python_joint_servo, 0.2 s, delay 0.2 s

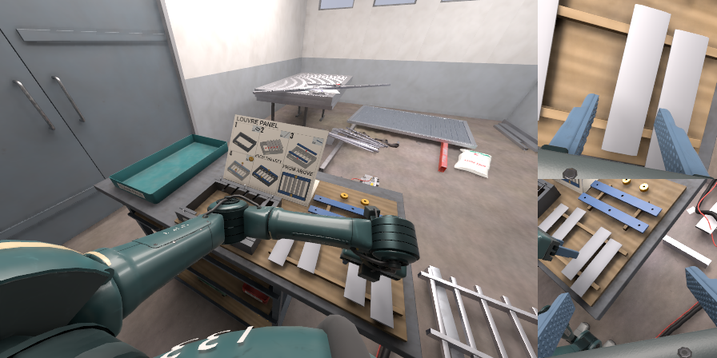R joints -8 55 51 123 -81 100 -19, 348 -391 288, 53 48 -70, 64 -77 -5, 110. L joints 62 -3 -80 94 -137 99 81, 399 -117 92, 32 -6 -95, -13 -99 2, 56. Torso joints 458. Base. Camera 111 28 539, 75 26 -61, 32 -95 0
right.servo_j([-0.131, 0.961, 0.889, 2.140, -1.420, 1.743, -0.331])
right.gripper.move(0.110)
left.servo_j([1.083, -0.059, -1.388, 1.643, -2.385, 1.730, 1.411])
left.gripper.move(0.056)
torso.move(0.458)
base.move(0.000, 0.000, 0.000)

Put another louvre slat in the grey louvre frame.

right.servo_j([-0.132, 0.958, 0.890, 2.138, -1.420, 1.744, -0.334])
left.servo_j([1.115, -0.104, -1.427, 1.599, -2.359, 1.730, 1.438])
